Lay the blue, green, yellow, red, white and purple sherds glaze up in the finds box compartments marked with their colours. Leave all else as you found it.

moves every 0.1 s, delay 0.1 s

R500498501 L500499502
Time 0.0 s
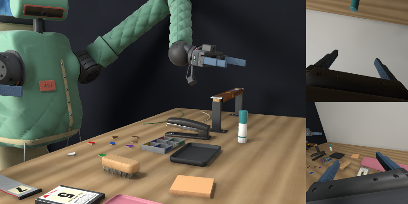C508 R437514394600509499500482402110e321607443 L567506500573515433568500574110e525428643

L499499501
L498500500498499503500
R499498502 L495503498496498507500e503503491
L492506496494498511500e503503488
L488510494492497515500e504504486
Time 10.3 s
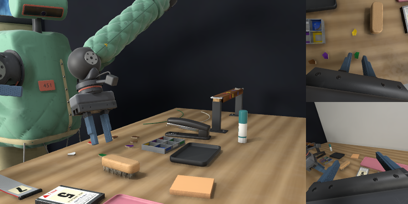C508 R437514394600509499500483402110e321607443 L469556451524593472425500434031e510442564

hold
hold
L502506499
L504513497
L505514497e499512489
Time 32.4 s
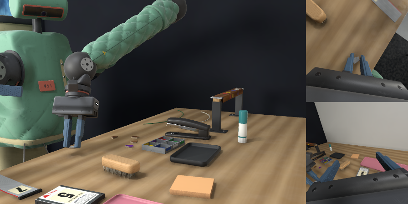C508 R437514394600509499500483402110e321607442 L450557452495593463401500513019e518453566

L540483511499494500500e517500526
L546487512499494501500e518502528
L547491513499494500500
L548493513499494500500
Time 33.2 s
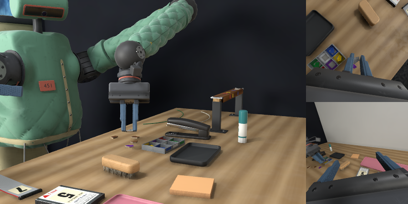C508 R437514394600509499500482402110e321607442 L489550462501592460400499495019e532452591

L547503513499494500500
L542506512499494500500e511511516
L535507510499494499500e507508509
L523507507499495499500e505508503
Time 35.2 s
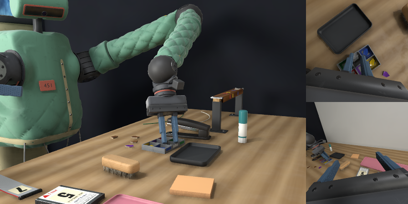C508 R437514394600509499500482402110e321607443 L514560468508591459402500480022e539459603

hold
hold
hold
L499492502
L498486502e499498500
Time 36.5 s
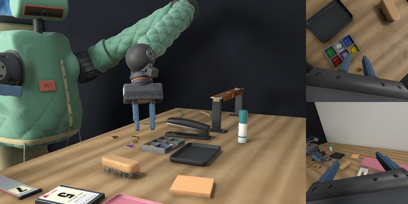C508 R437514394600509499500483402110e321607443 L494552472507592461402500482033e533449601

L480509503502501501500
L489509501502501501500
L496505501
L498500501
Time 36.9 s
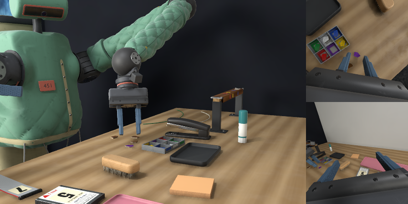C508 R437514394600509499500483402110e321607442 L485556473506593464401500484038e531449595

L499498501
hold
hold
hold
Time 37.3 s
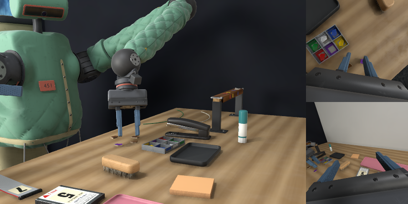C508 R437514394600509499500482402110e321607443 L485556473506593464401500484038e531449595

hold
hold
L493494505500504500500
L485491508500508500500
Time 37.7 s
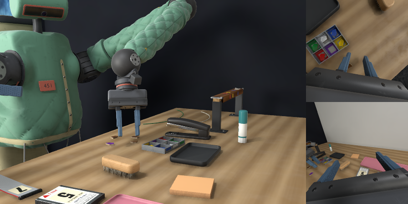C508 R437514394600509499500483402110e321607443 L485556473505593464401500484038e531449595

L475492513500510500500e500500499
L469497515501511500500e499500496
L472503512501511500500e500505493
L481506507500509500500
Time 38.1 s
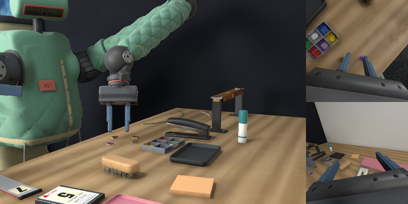C508 R437514394600509499500482402110e321607443 L475554477501594465400500498038e531448596

L491504503500505500500
hold
hold
hold
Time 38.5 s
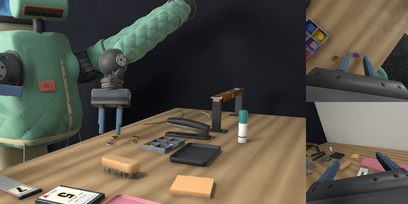C508 R437514394600509499500483402110e321607442 L470556479498594465400500507038e531449595

L499506499500496500500
L499513497500493500500
L500514496500493500500
L501511497500494500500
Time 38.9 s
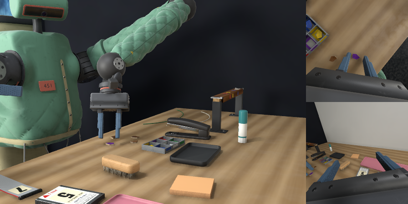C508 R437514394600509499500483402110e321607442 L470560477500594465400500500038e531450592

L500506499500496500500
L500503500499498500500
L500500501499499500500
hold
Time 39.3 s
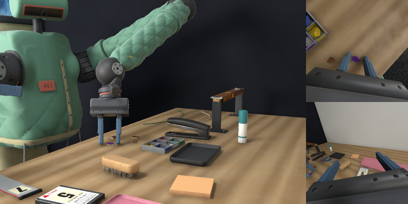C508 R437514394600509499500482402110e321607442 L470563476502594465400500495038e530451589

hold
L499499501500500500483
hold
hold
hold
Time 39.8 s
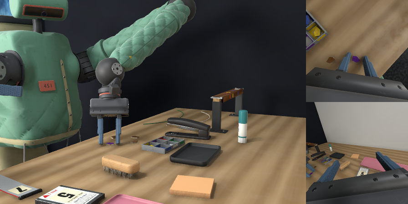C508 R437514394600509499500483402110e321607442 L470563476502594465400500495029e530451589

hold
hold
L500493501e498498497
L501486501
L506478501
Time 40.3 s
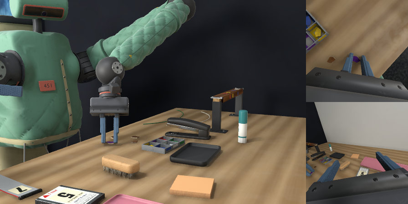C508 R437514394600509499500483402110e321607442 L470562476502594465400500494024e530450589

L514474501500499500500
L529476499499498500500e506499518
L543481498498496500500e509504521
L550488497498495500500e512510520
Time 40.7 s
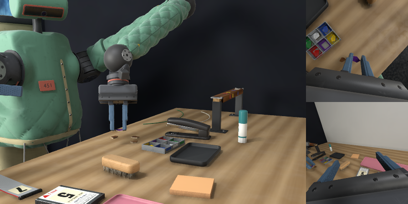C508 R437514394600509499500482402110e321607443 L479552476503593464400500492024e531447596

L551496497497495499500e513514516
L546503497497495499500e511515511
L539507498497495499500e509514506
L526509499498496499500
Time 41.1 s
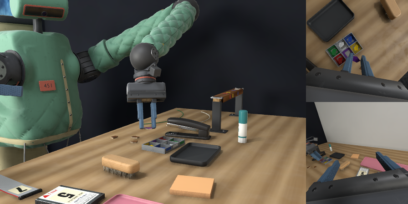C508 R437514394600509499500482402110e321607443 L500552474505592461401500485024e536451605

L514509500498496499500
L505506501
hold
hold
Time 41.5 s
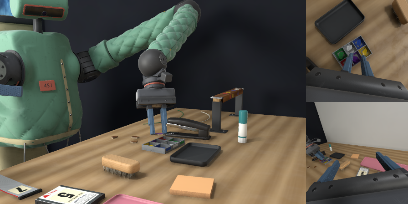C508 R437514394600509499500483402110e321607443 L506555474508591459402500481024e537454606

hold
L500504501
L500508501
L500507501
L499504501
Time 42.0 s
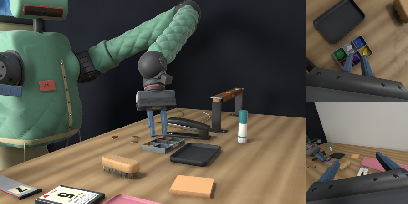C508 R437514394600509499500482402110e321607443 L506557474508591460402500481024e538455606

L499502501
L499501501500500500510
L500499501500500500503
hold
